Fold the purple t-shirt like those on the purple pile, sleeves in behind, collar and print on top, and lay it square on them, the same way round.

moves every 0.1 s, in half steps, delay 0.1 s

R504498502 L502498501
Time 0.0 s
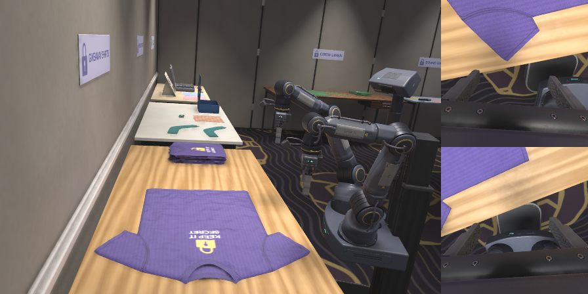C516 R571604648500600500518500598110e634577681 L582621549500600500518500598110e659571557

B501504505
B503514519
R501500498 B506526537
B508537552
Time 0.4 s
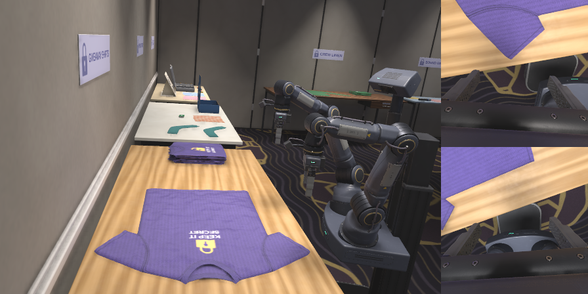C516 R568604637500600499512501599110e629577673 L584620539500600500512500599110e661571550

B508542559
B508544561
B508540557
L503498503 B507532546
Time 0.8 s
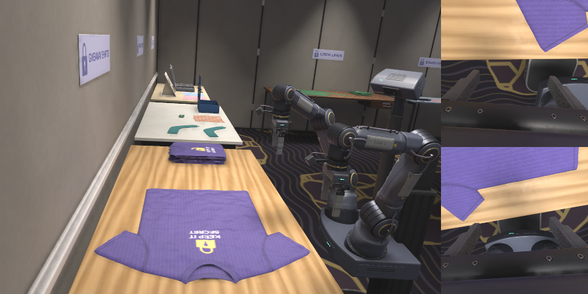C516 R562604597500600500494500600110e616577645 L596621504500600500494500600110e670571530

B505521530
B502509514
hold
hold
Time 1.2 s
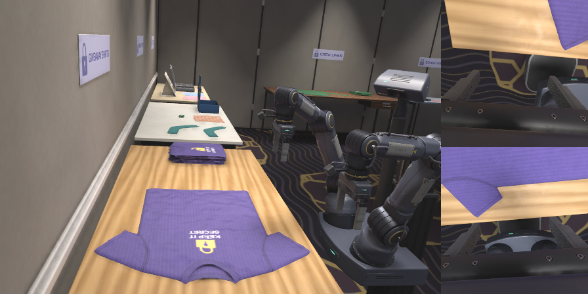C516 R562604585500600500489500599110e613577636 L602621494500600500488500599110e674571524

hold
hold
hold
hold
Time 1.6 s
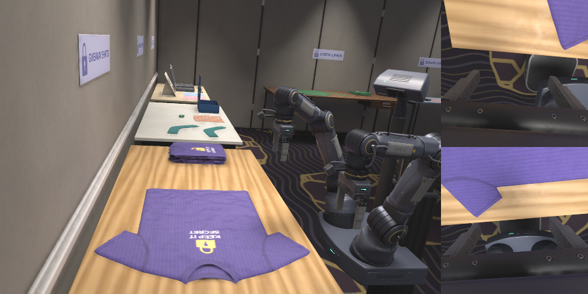C516 R562604586500600500489500599110e613577636 L601621495500600500488500599110e673571524

hold
R501496503 L501496503
R501488503e498490499 L501488503e498488499
R502476501e500476500 L502474501e500476500
R504464502e500464500 L504462502e500464500
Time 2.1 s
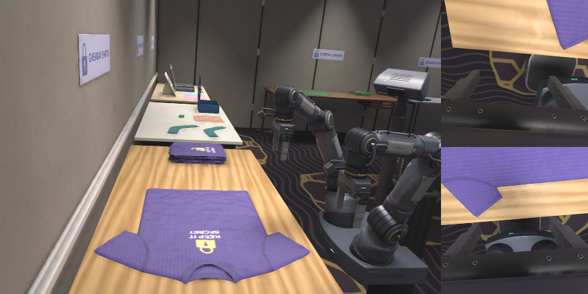C516 R562601586500600500489500599110e613575636 L601618495500600500489500599110e673568524

R503454503e499462497 L503454503e498460499
R501446503e497462492 L501446503e498458499
R501452503e498460495 L501452503e498458499
R501458503e500458500 L501458503e498458499
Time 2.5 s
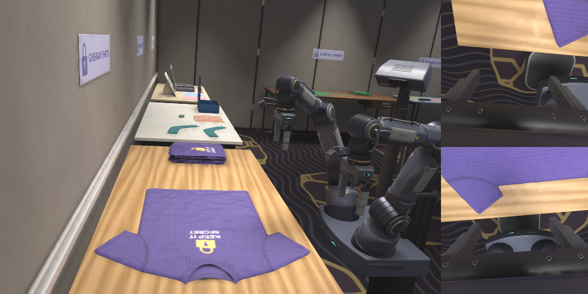C516 R562591586500600500489500599110e613566635 L601607495500600500489500599110e673559524

R503456503e498460499 L502456501e498460499
R501458503e498460499 L502456501e498458499
R502460501e500460500 L503460503e500460500
R501458503e500460500 L501458503e500458500
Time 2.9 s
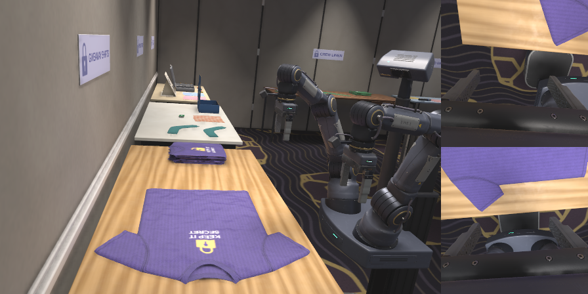C516 R562582586500600500489500599110e613557635 L601598495500600500489500599110e673550524

R503458503e500460500 L501458503e498460499
R503460503e500462500 L501460503e498460499
R504460502e500460500 L503460503e500460500
R502460501e500460500 L504460502e500460500
